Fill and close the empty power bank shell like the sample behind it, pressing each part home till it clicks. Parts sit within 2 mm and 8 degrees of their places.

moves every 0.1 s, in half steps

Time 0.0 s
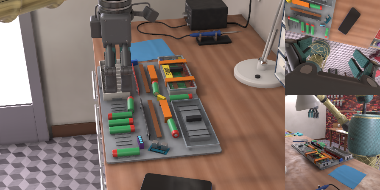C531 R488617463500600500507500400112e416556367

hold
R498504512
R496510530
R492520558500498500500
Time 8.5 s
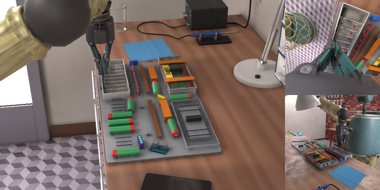C531 R468661561500600500599500514003e464576443

hold
hold
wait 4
R500506500
R500512500502502500500
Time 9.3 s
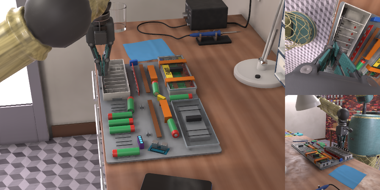C531 R468662561500600500599500515003e465576444

R500512500
R500508500
R498504498
R498502498
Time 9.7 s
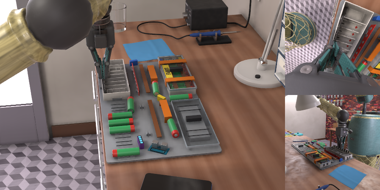C531 R468664560500600501599500514003e465577443

R498504498
R500508500
R500512500
R500514500
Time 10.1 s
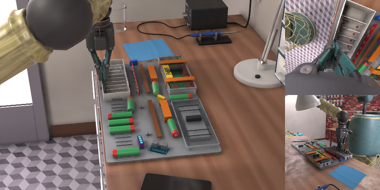C531 R468666560500600501599500514003e465577443

R498510500
hold
R500502500
hold
R500502500500500500510
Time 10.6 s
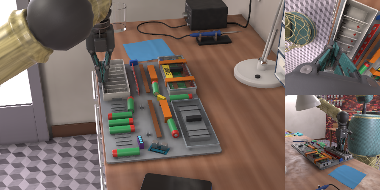C531 R468667560500600501599500514003e465577444

R500502500500500500506
hold
hold
hold
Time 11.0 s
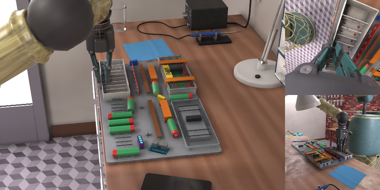C531 R468667560500600501599500514012e465578444

R500496500
R498492500
R492494500e500500500
R488498500
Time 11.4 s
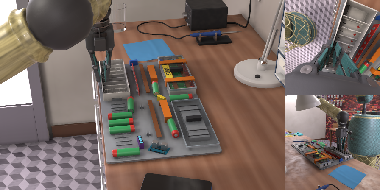C531 R467666560500600501599500514012e465577443

R490504500
R496506501
R498506500
R496504499
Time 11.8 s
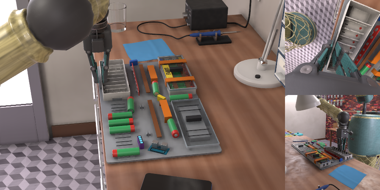C531 R466667560500600501599500514012e465577444

R496508499
R498514500
R498524500
R498534500e509516506
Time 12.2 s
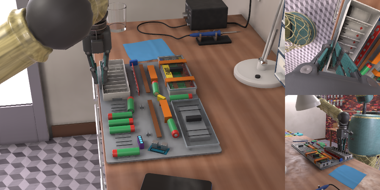C531 R466668560501600501599499514012e465577444

R498534500e511520506
hold
hold
hold
